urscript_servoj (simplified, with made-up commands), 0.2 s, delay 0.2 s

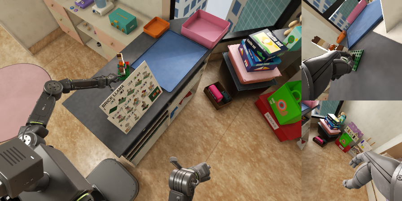R joints 153 77 -135 111 77 -81 57, 482 -417 360, 0 1 -100, 89 -45 0, 44, tips 12 11 104, 20 68 105, 5 68 106, -8 34 55, -18 33 50. L joints 83 46 -119 67 42 -30 72, 664 385 44, 13 14 -98, -98 -16 -15, 0, tips 28 -66 79, 24 -92 102, 4 -34 54, -8 -32 49, -18 -31 46. Torso joints 720. Base. Camera 336 -344 1157, 30 33 -89, 66 -75 -6
right: servoj([2.6675, 1.3500, -2.3487, 1.9363, 1.3380, -1.4115, 0.9897])
right: rq_move(115)
right: set_thumb([0.012, 0.011, 0.104])
right: set_index([0.020, 0.068, 0.105])
right: set_middle([0.005, 0.068, 0.106])
right: set_ring([-0.008, 0.034, 0.055])
right: set_little([-0.018, 0.033, 0.050])
left: servoj([1.4526, 0.7982, -2.0732, 1.1647, 0.7308, -0.5263, 1.2525])
left: rq_move(255)
left: set_thumb([0.028, -0.066, 0.079])
left: set_index([0.024, -0.092, 0.102])
left: set_middle([0.004, -0.034, 0.054])
left: set_ring([-0.008, -0.032, 0.049])
left: set_little([-0.018, -0.031, 0.046])
set_torso([0.720])
set_base([0.000, 0.000, 0.0000])

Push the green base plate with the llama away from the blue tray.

right: set_thumb([0.012, 0.010, 0.104])
right: set_ring([-0.008, 0.033, 0.055])
right: set_little([-0.017, 0.033, 0.049])
left: servoj([1.3797, 0.7061, -2.0733, 0.9766, 0.7964, -0.4367, 1.2032])
left: set_thumb([0.028, -0.066, 0.080])
left: set_ring([-0.009, -0.031, 0.050])
set_base([0.000, 0.000, -0.0003])
